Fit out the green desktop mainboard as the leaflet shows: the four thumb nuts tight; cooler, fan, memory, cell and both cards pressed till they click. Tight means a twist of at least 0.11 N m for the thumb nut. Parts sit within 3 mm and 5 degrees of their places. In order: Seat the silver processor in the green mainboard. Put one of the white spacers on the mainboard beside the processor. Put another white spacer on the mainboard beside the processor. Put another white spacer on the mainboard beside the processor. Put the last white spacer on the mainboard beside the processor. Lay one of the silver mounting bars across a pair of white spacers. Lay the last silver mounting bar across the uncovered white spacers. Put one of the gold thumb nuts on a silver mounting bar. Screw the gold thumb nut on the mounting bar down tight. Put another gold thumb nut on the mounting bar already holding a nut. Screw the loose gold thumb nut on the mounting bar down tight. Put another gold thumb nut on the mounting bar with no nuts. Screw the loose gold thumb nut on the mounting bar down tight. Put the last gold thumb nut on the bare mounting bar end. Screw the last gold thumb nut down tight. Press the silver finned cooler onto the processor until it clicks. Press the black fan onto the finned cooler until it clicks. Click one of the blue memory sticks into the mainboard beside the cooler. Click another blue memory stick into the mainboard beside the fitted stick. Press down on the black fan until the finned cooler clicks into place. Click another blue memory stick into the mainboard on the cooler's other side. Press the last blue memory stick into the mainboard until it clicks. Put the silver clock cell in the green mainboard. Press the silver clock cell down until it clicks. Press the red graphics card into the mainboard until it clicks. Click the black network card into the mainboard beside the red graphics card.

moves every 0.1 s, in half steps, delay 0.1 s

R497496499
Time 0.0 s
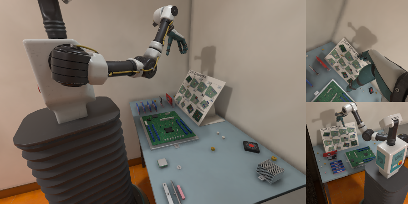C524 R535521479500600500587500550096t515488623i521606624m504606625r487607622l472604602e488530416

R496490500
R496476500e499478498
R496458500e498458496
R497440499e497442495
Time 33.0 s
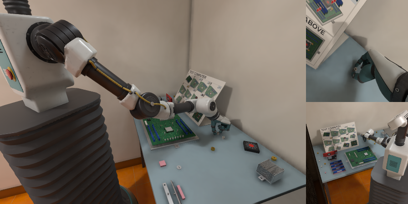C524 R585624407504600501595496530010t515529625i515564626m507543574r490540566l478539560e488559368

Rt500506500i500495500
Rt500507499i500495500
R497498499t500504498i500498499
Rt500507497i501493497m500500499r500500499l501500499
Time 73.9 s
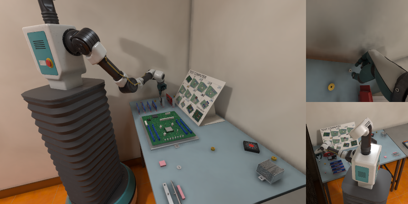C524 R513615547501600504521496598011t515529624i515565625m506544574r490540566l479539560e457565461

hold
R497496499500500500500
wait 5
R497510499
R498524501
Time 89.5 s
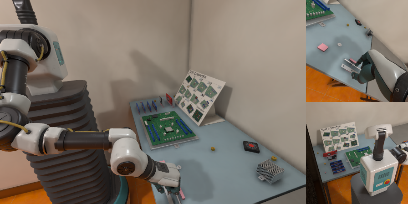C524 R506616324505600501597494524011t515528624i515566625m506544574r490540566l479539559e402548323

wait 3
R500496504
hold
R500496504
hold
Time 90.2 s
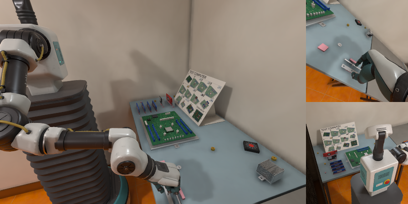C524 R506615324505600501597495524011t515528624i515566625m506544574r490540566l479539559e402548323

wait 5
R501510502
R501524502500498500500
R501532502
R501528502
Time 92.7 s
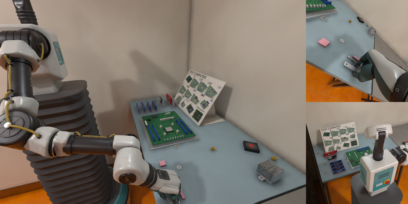C524 R506624324505600501597495524003t515533624i516557625m507544571r490540564l479539557e404553329

Rm500500497l501501498
Rm500500497r500500497l500500498
hold
Rm500500497r500500497l500500498
R499494503
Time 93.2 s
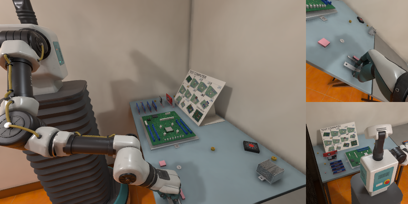C524 R506624324505600501597495524002t515533624i516558626m507544568r491540560l479540554e404553329

R498482505
R498466510m500500497r499501498l500501498
R499458534
R499458563
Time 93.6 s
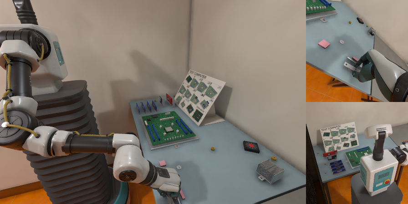C524 R506621324505600501597495524003t515533624i517558626m507544565r490540558l479540552e404552327

R500468593m500501499r500502499l500501499
R502476610
R502482621
R502484621
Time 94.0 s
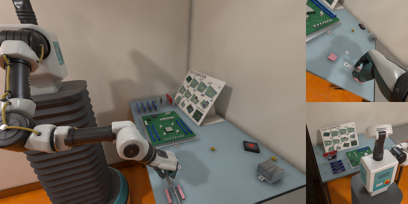C524 R506615340505600501597495524003t515533624i517558626m507545563r490542556l478542551e401556330

R502484621
R502482619
R502482619
R500484620
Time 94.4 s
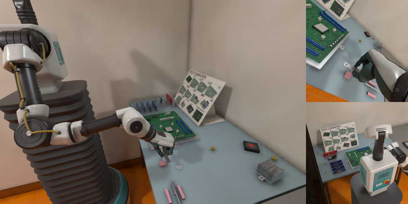C524 R507612363505600501597495524003t515533624i517558626m507545563r490542556l478542551e402567345

R502484619
R502484619
R501484617
R501484617
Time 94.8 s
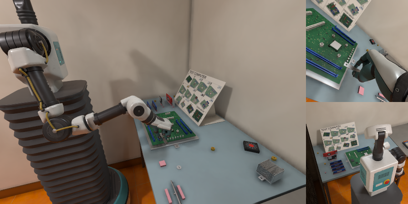C524 R507610386505600501597495524003t515533624i517558626m507545563r490542556l478542551e404576367

R501488608
R500494598t502511497i501490497
R500510569
R499518540
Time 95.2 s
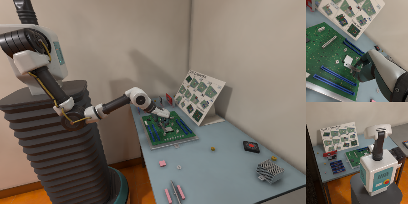C524 R508608407505600501597495524003t515534624i516558626m507545563r490542556l478542551e405578390

R498518514
R498504505
hold
hold
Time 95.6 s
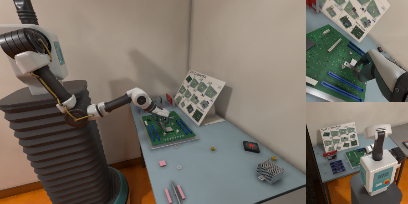C524 R508611412505600501597495524003t515534624i516558626m507545563r490542556l478542551e405578395

hold
hold
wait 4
R497498499
hold
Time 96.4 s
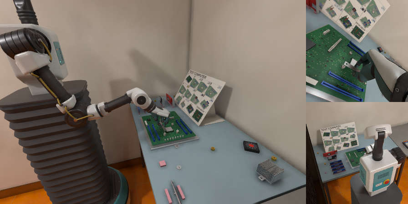C524 R508611412505600501597495524003t515534624i516558626m507545563r490542556l478542551e405578395

hold
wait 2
R498500501
R498502501
R497506499
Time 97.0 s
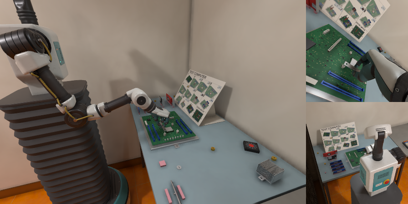C524 R508612412505600501597495524003t515534624i516558626m507545563r490542556l478542551e405578394

R497504499
R497506499
R498504501
R501504502
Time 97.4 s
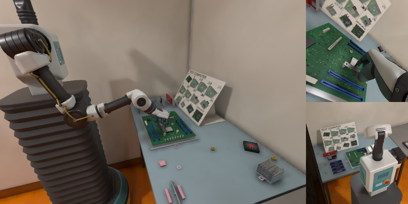C524 R508613411505600501597495524003t515534624i516558626m507545563r490542556l478542551e404578394

R501502502
R499500503
hold
R495498503
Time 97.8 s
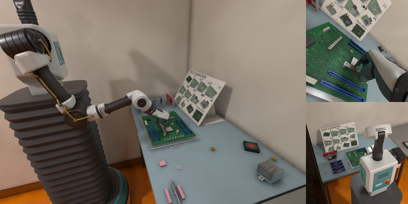C524 R508614411505600501597495524003t515534624i516558626m507545563r490542556l478542551e404578394

R496498500
R497498499t501509497
R501498497
R500498500
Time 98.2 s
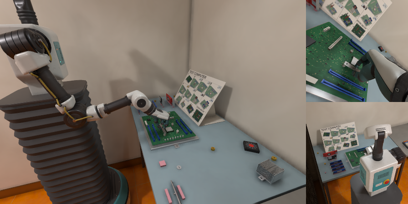C524 R508614411505600501597495524003t515534624i516558626m507545563r490542556l478542551e404578394

R501498502
R499500503
hold
R496500502
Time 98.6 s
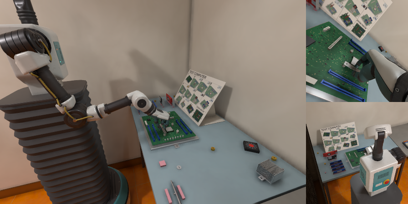C524 R508615411505600501597495524003t516534624i516558626m507545563r490542556l478542551e404578394

R496502502
hold
R498502501
R498502501
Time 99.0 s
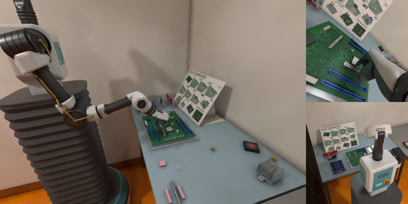C524 R508616411505600501597495524003t516534624i516558626m507545563r490542556l478542551e404578394

R498502501
R498502501
R498502501
hold
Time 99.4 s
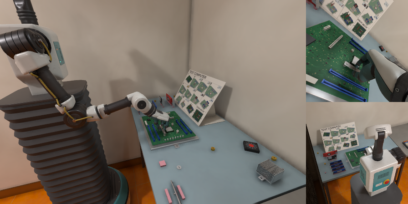C524 R508617411505600501597495524003t516534624i516558626m507545563r490542556l478542551e404578394

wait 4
Rt500505499i501494498
Rt500499500i500499500
Rt500498500i500502500
Rt500496500i499504500
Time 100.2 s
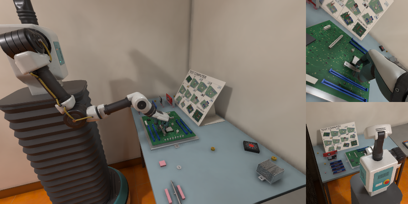C524 R508617411505600501597495524004t515533624i516558626m507545563r490542556l478542551e404578394

R498498501t500496500i499504500
Rt500498500
Rt500501500i500504500
hold
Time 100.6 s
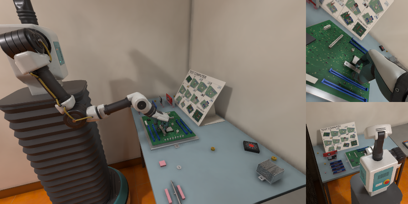C524 R508617411505600501597495524009t515529624i515561626m507545563r490542556l478542551e404578394

Ri500504500
hold
Ri499504501
Ri499504501
hold
Ri499505501
R501486502
R500466500
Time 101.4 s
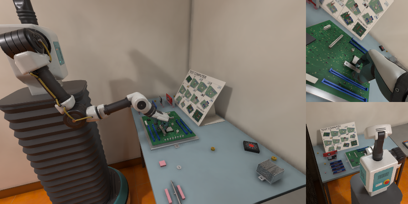C524 R508617411505600501597495524008t515530624i516562625m507545563r490542556l478542551e404578394

R501452484i499504501
R500454453i500501500m500500502r500498502l500499501
R500468422500502500500t500499500i500498499m500499507r500498506l501498505
R502484397m500499505l500499504
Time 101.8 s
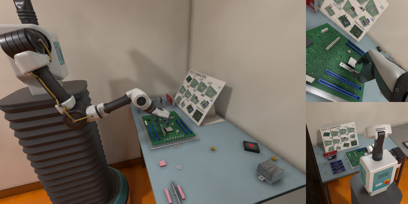C524 R508610408505600501597494524011t515530624i515567626m507545563r490542556l478541551e405578390

R504498387m500497505l500499503
R505504385i500499500m500498504r500500502l500500502
R505504385r500500502
R504504387500502500500r500500502l500500502
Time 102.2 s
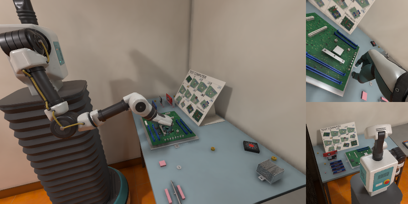C524 R509609386505600502597495524009t515530624i515565625m507542570r490540562l478540556e405576369

R505504385m499501502r500500502
R505504385r500500502l500500502
R504504383r500500502
R503504386m500501501l501500501
